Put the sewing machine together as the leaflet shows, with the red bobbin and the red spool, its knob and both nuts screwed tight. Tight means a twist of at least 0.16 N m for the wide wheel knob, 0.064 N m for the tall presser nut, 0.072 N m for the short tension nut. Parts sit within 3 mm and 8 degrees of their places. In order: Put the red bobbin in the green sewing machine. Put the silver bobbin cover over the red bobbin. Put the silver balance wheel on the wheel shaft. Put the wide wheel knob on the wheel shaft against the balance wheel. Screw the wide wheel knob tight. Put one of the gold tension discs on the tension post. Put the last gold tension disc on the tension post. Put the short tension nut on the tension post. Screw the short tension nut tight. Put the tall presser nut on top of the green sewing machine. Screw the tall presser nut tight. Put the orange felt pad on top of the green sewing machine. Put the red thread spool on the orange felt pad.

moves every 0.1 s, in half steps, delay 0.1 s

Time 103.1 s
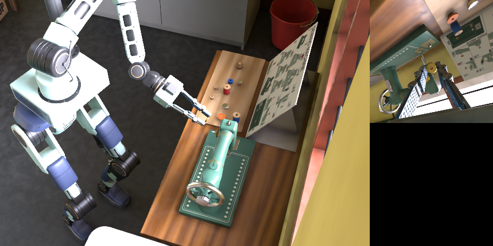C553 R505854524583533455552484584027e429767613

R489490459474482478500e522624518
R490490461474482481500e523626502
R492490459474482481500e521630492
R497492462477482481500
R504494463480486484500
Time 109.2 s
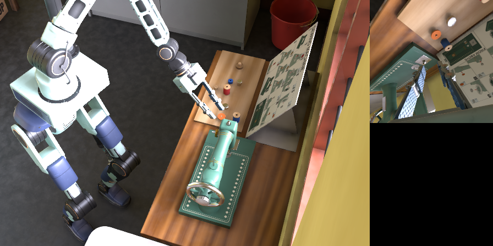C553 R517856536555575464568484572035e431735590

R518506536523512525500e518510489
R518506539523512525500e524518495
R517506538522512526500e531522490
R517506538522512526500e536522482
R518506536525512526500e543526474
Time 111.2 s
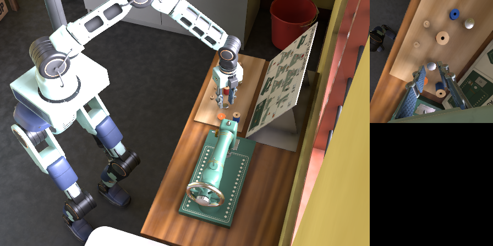C553 R528873559500600500589500545035e456758578

R500514500
hold
hold
R500498500500500500478
R500500500
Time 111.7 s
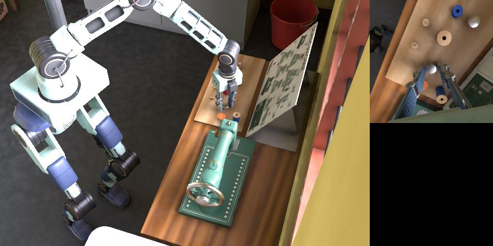C553 R528877559500600500589500545035e457760578

hold
hold
hold
hold
hold
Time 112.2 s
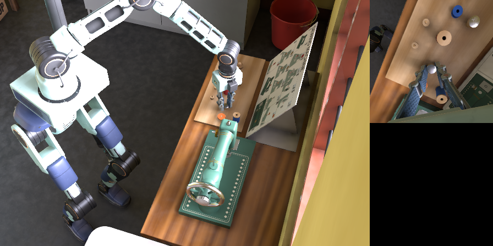C553 R528877559500600500589500545023e457760578

hold
R500484500
R500464500
R499438499499498499500
R496430493494496497500
R489446482486490492500
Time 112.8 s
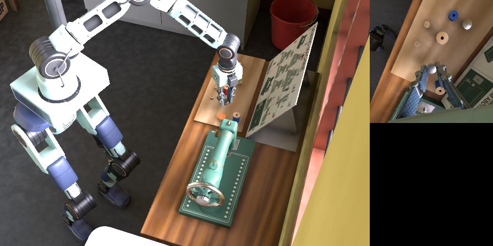C553 R528865558502600499589499546023e453752579

R485474472477484487500
R483490468474482484500
R482492467473480483500
R481492468473480483500
R482492469473482483500e455494551
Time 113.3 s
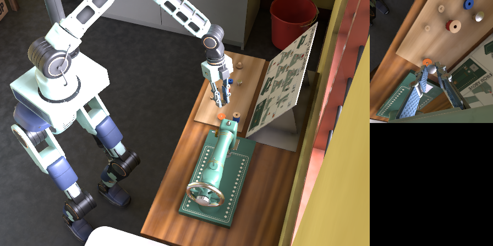C553 R524861550516597480580499559023e444746587

R482494469473482483500e455502551
R482494467473480483500e456506550
R482492467473482483500e459508547
R482492467473482483500e465508538
R481492468473482483500
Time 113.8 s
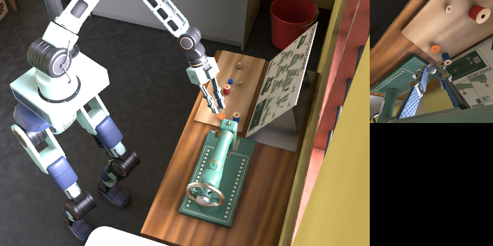C553 R519859542537585462569502573023e433745598

R482492469474482484500
R482492469474482484500
R481492468473482483500
R481492468474482481500
R482492469475482482500
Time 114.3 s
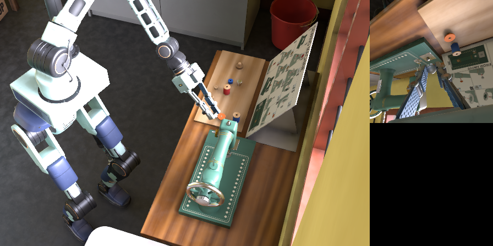C553 R514857534557566452556512582023e426747605

R482492467474482484500
R481492468473480483500
R482492469474480481500e511562527
R482492469474482481500
R482492469473482483500
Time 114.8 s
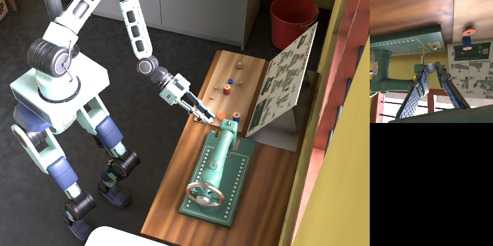C553 R509855525576543451543524587023e428756609

R482490469473482483500
R482492469475482482500
R482492469474480481500e516616515
R479492470474480481500e512630508
R482492469475482482500
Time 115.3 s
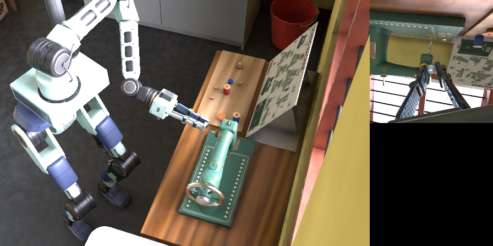C553 R504852517589518458532539586023e432783615

R489492471477482484500
R499494472478484485500
R515496478487492491500
R526498486
R520500494
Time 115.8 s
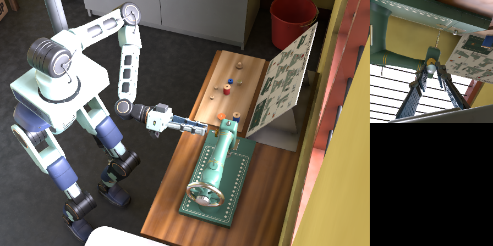C553 R505851510595501468527550582023e437810610

R508500497500500500500
hold
hold
R506500497
R511500497
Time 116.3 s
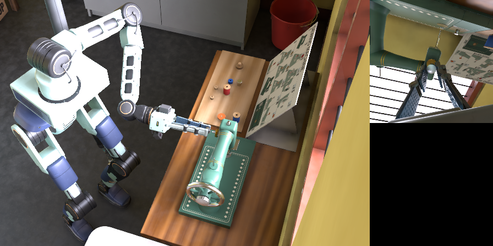C553 R506851509595501468527550582023e437810610

R514500497e500502500
R513500498
hold
hold
hold
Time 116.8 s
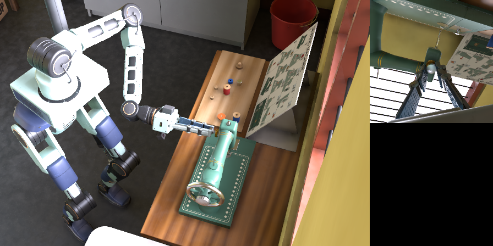C553 R509851509595501468527550582023e438810609

R504500498
R508500497
R508500497
R507500498
R504500498
hold
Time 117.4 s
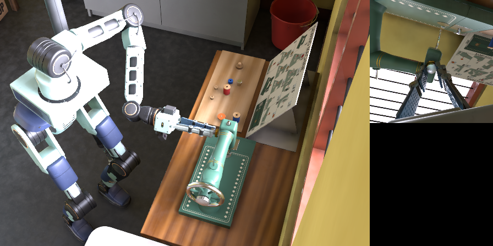C553 R510851508595501468527550582023e439810608

hold
R504500498538500489500
R504500498574500476500
R504500498590500471500e552434461
R504500498590500471500
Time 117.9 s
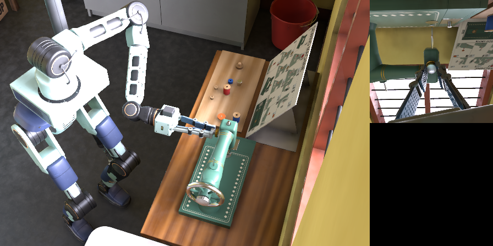C553 R510851508595501468531516594023e444804605

R503500497590500471500
R503500497588502470500e542444449
R503500497588502470500
R501500499590500471500
R501500499590500471500
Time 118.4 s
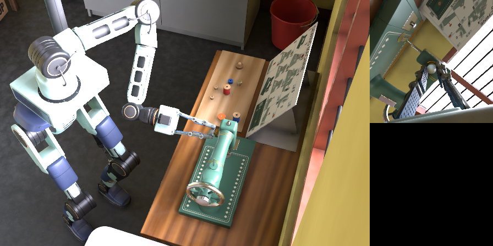C553 R510851508595501469524435572023e456789592

R501500499585502473500
R503500497555502483500
hold
hold
R501500499500500500515
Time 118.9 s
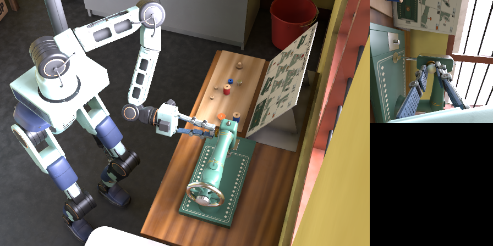C553 R510851508595501469512406533023e462779579

R501500499500500500510e499500504
Re497502506
R500500500
R500500500494500503500
R500500500457500514500
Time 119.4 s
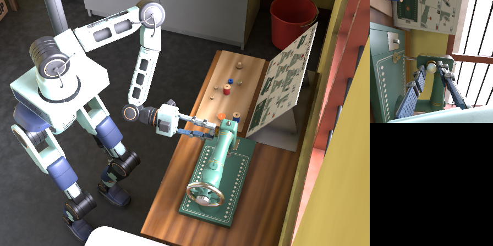C553 R510851508595501469512407534034e462780580

R499500501416500528500
R499500501396500535500e457558581
R500500500396500535500
R500500500396500535500
R499500501395500533500e445570561
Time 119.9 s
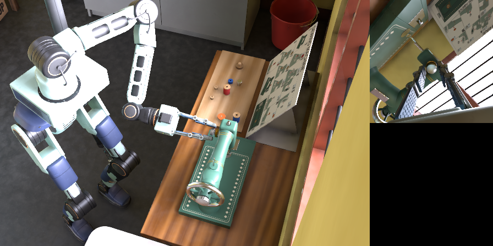C553 R510851508595502469530465589034e454791594

R499500501395500533500
R499500501395500533500e435576552
R500500500395500533500
R499500501398500533500e428580536
R499502501398502533500e443560523
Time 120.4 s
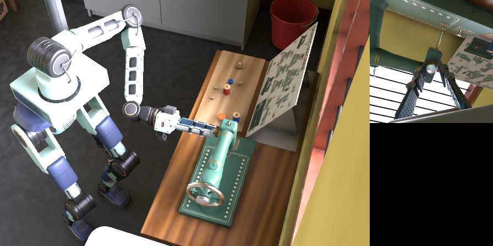C553 R510851508595502469521571567034e434816610

R499500501399500532500e471530511
R500500500417500527500e489510503
R500500500441500519500e497502500
R500500500469500510500
hold
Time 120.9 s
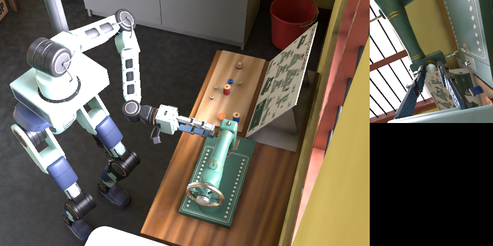C553 R510851508595501468502600509034e430820612

hold
R500500500500500500479
hold
hold
hold
hold
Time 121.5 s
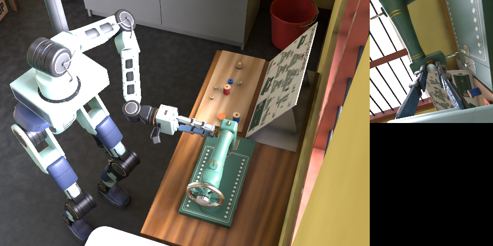C553 R510851508595501468502600508024e429820612

hold
R499502499507500498500
R499502499542502487500
R499502499578502475500
R499502499598500468500
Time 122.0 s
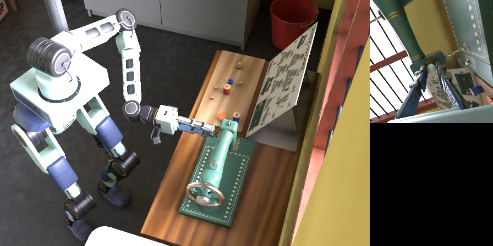C553 R510851508595501468506598521023e432817611

R499502499602500467500e565424462
R499502499601502468500
R499502499601502468500
R499502499601500468500e553432446
R499502499602500467500
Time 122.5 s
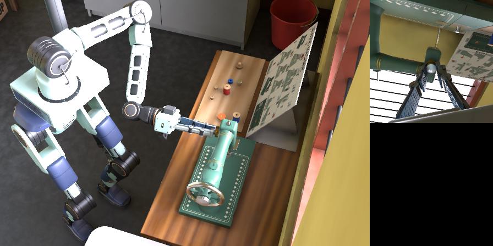C553 R510851508595500468529538588023e449797600

R499502499601500468500
R499502499599500470500e540442431
R499502499604502468500
R500502500599502467500e524464445
R500502500599500467500e511484477
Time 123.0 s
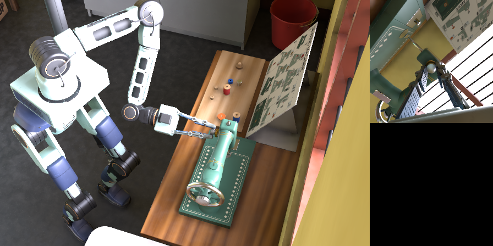C553 R510851508595501469526443578023e461781582

R500502500601500468500e503494491
R500502500598500468500e501496496
R500502500594500470500e505490486
R500500500559500481500
hold
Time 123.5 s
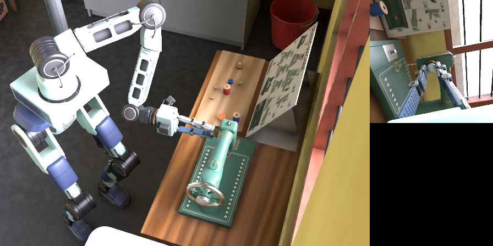C553 R510851508595500468500400499023e463779577

R500500500503500500500
hold
R500500500500500500515
R500500500500500500510
hold
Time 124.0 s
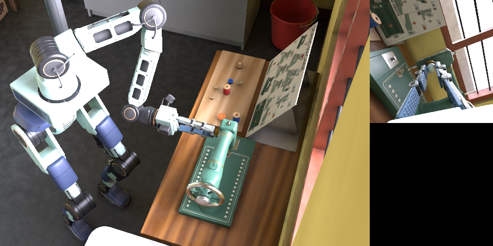C553 R510851508595500468497401490029e463778575

hold
R500500500492500503500
R500500500455500516500e486520539
R500500500418500530500
R500500503399500535500e462552582
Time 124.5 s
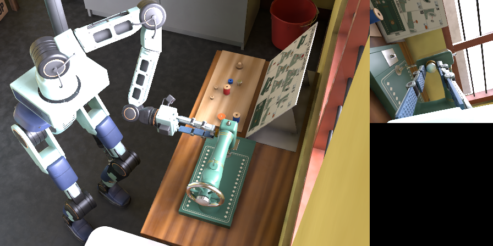C553 R510851508595501468502400504034e462780579

R500500500394500535500
R500500500394500535500
R500500500395500533500e447570568
R499500501395500533500
R500500503395500533500e440570559
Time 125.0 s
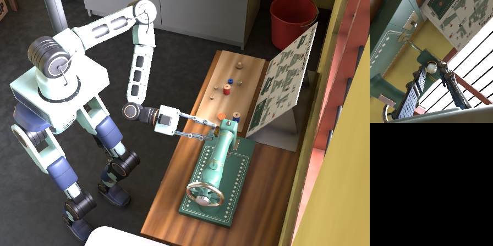C553 R510851508595501469528452583034e451796598

R500500500398502533500
R499500501396500535500e434574542
R499500501394500535500
R500500500399500532500e451554520
R500500500419500525500e476526508
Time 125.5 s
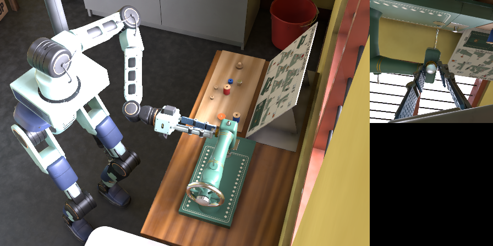C553 R510851508595502469526552582034e434816610

R500502500441500519500e497500503
R500500500468500511500
R500500500
hold
R500502500500500500479
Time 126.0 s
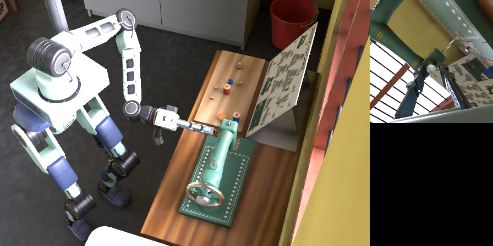C553 R510851508595501468515586549034e431819611

R500500500
hold
hold
hold
hold
